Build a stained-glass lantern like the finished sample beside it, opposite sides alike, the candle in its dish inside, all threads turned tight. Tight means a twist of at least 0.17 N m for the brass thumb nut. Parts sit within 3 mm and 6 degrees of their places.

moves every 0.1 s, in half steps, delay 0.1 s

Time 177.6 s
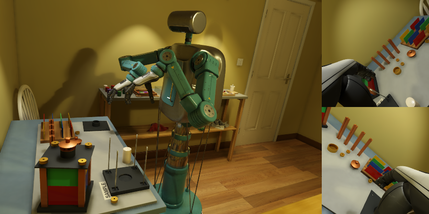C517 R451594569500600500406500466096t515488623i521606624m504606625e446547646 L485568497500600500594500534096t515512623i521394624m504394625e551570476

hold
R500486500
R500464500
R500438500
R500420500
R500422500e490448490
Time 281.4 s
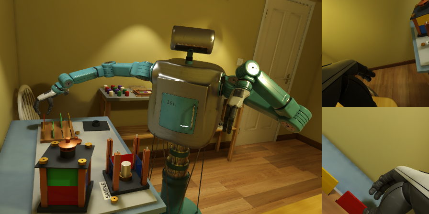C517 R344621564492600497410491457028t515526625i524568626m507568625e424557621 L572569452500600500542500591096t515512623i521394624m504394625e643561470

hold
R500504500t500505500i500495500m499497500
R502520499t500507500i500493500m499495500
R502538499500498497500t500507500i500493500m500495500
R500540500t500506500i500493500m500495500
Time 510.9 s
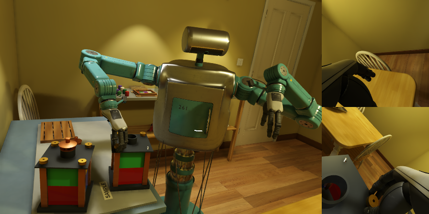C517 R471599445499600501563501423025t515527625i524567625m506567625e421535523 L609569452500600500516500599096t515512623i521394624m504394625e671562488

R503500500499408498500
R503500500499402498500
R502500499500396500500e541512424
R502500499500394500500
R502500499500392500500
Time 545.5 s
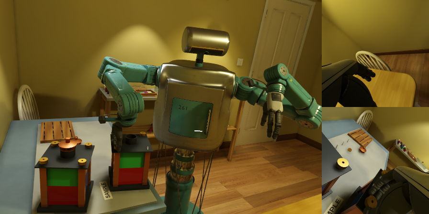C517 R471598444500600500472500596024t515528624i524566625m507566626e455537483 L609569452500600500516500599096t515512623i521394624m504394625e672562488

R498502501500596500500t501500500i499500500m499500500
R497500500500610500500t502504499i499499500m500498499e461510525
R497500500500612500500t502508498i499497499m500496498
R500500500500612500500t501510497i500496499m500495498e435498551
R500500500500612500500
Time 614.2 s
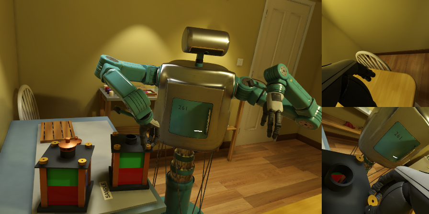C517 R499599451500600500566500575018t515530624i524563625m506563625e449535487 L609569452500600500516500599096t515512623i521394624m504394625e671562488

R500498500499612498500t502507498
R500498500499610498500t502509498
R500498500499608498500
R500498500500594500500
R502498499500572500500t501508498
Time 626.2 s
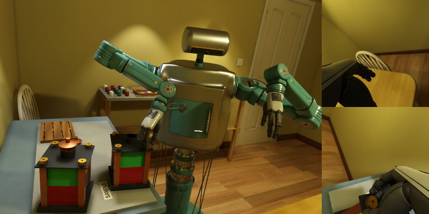C517 R500599453500600500447500415032t515523624i523570626m507570625e449522491 L609569452500600500516500599096t515512623i521394624m504394625e671562488

R499500498499404498500
R500500500499392498500e424512578
R500500503502392499500
R500498500500408500500e465494552
R499498498499428498500
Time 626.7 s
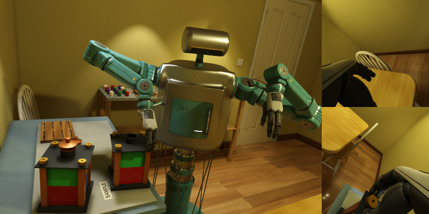C517 R500599454500600501531501405032t515523624i523570626m507570625e433524507 L609569452500600500516500599096t515512623i521394624m504394625e671562488

R500500500499438498500
R499500498500440500500e495502507
R500500497500440500500e490524500
R500500497500440500500e483556496
R500500500500440500500e484568490
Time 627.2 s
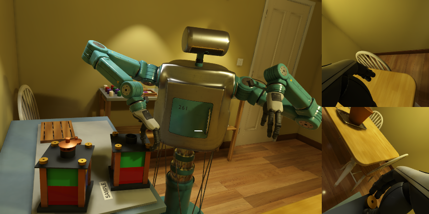C517 R500599453500600500578500437032t515523624i523570626m507570625e430524511 L609569452500600500516500599096t515512623i521394624m504394625e671562488

R500500503500450500500
R501500502499474498500
R500500500500492500500
hold
R500500500
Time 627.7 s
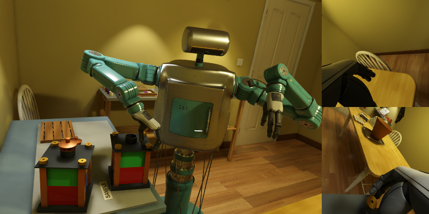C517 R500599453500600500592500461032t515523624i523570626m507570625e428534510 L609569452500600500516500599096t515512623i521394624m504394625e671562488

Rt500505500i500494500m500495500
R500502503t500510500i500489500m500490500
Rt500503500i500498500m500499500
Rt501512497i499495498m500496498
Rt503522492i499491496m499492496
R500500500t504529489i498486495m499487495
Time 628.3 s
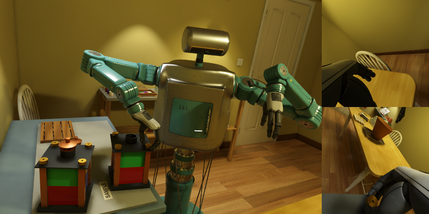C517 R500599454500600500592500461020t515529624i523564625m507565625e428534510 L609569452500600500516500599096t515512623i521394624m504394625e671562488

hold
Rt504527489i498486495m500487495
hold
Rt504528489
hold
R500500500500506500500
R500500500500516500500
R500498500500522500500
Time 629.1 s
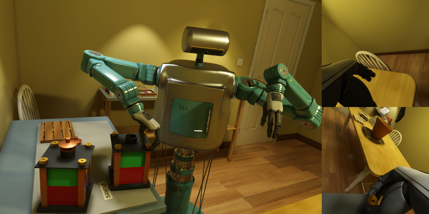C517 R500599454500600500592500460016t514532624i524562625m507563624e428534510 L609569452500600500516500599096t515512623i521394624m504394625e671562488

R502498499500526500500
R502500499499528498500
R502500499499528498500
R500498500500526500500t509528488i497488496
R500500497500526500500
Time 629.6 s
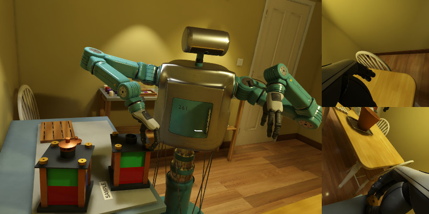C517 R500599454501600500580500440016t511532623i525561624m507564625e427531512 L609569452500600500516500599096t515512623i521394624m504394625e671562488

R500500497500524500500
R497498497500518500500m498485493
R499500496500512500500
R499500496498510501500
R499498496498510501500
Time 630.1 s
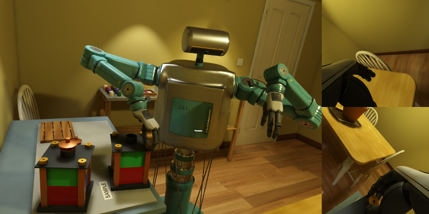C517 R500599454501600500568500427015t513532623i524560625m506564624e427530512 L609569452500600500516500599096t515512623i521394624m504394625e671562488

R499498496501510502500
R499500496501514502500
R497500497500520500500
R497498497500520500500t509528488
R497498497498512501500
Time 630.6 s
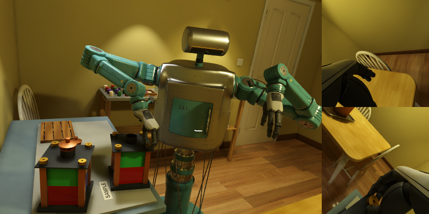C517 R500599454501600500559500419015t512532623i524561625m505564624e427530512 L609569452500600500516500599096t515512623i521394624m504394625e671562488

hold
hold
Rt508523491i498490496m500489495
Rt503509498i499496499m500496499
Rt500499500i500501500m500501500
Rt500499500i500501500
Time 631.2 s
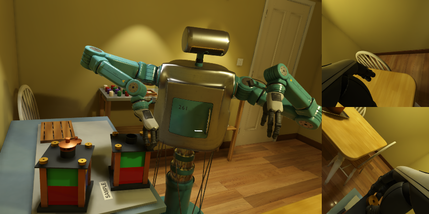C517 R500599454501600500555499417017t512531624i525561625m506564625e427530512 L609569452500600500516500599096t515512623i521394624m504394625e671562488

Rt501499500i500502500m500502500
Rt501499500i500502500m500502500
Rt500497500i499503500m500504500
Ri499503500m500501500
Rm500499500
Rt501498500m500499500
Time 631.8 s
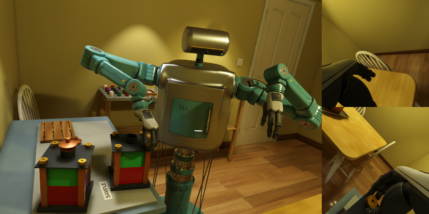C517 R500599454500600500555500416025t512527624i524566625m506568625e427530512 L609569452500600500516500599096t515512623i521394624m504394625e671562488

Rt502499500i500501500
Ri500501500m501501500
Rt502499500i500501500
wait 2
R502502499t501501500i500499500m500499500
R503504500t500507500i500493500m500493500
Rt500503500i500497500m500499500
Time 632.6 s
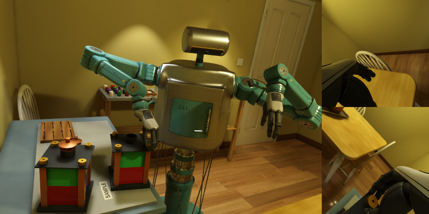C517 R500599454500600500555500416027t515526624i524567625m506567625e427530512 L609569452500600500516500599096t515512623i521394624m504394625e671562488

Rt501508498i499497499m500497499
Rt502518495i498493498m499493497
Rt503528490i498487496m499487495
Rt503527490i498487496m499487495
Rt502524491
Rt502527489i498488495m500486494
hold
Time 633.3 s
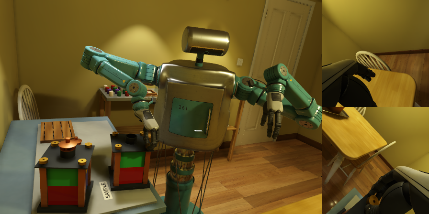C517 R500599454500600500555500416016t516532624i523561624m506563624e427530512 L609569452500600500516500599096t515512623i521394624m504394625e671562488

R499500498500502500500i499488496
R499500498500512500500
R500500500500522500500
R500500500500526500500t501524491i498490497m499487495e508494491
R500500500500526500500t502521492i498492497m499488495
R498500501500526500500t502518494i498494498m499489496
